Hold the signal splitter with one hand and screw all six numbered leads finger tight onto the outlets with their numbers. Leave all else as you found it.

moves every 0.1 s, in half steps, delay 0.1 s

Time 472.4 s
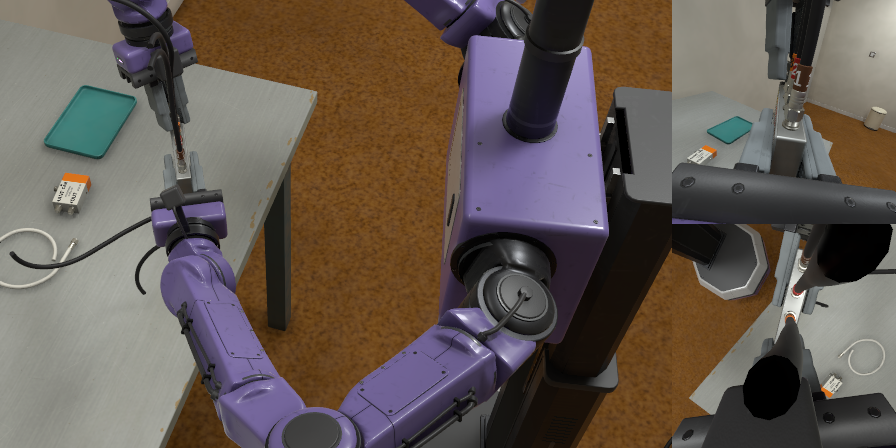C551 R451730478519596479424500435016e510686537 L454738469481500598598500519024e502712344

R498502494500428500500
R498500498500464500500
hold
hold
R502500502
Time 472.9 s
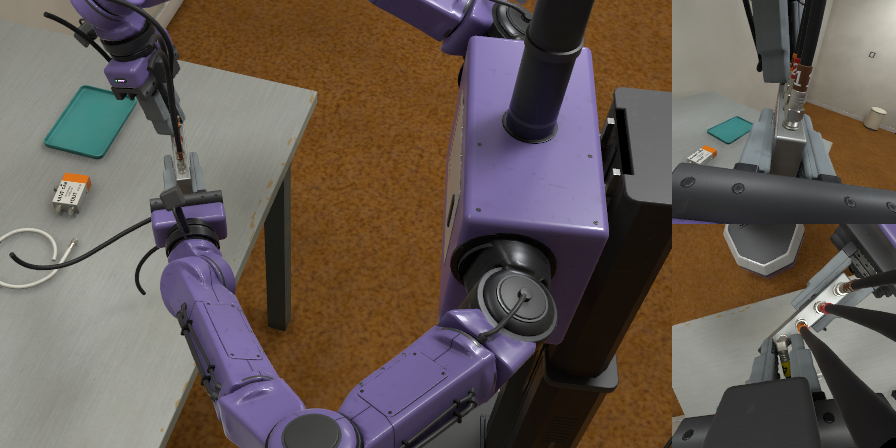C551 R450730477527596490464501407016e505690528 L454738469481500598598500519024e502712344

hold
R502500498502502502483
R502500500502530502500
R504500504502566502500
R506498506500596502500
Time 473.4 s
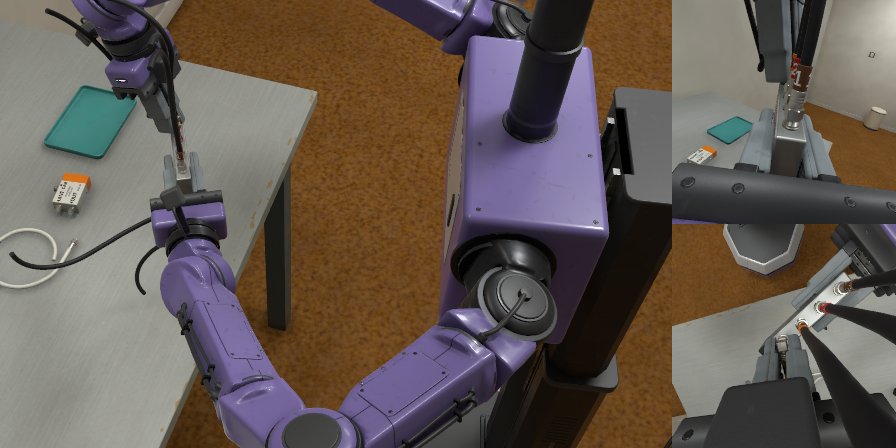C551 R451730477526596490460501408011e505689528 L454738469481500598598500519024e502712344

R506498508500606502500e537472564
R508498506498610502500e543470564
R508498504498610502500e547466556
R508498502500610502500e550460544
R508498500500610502500
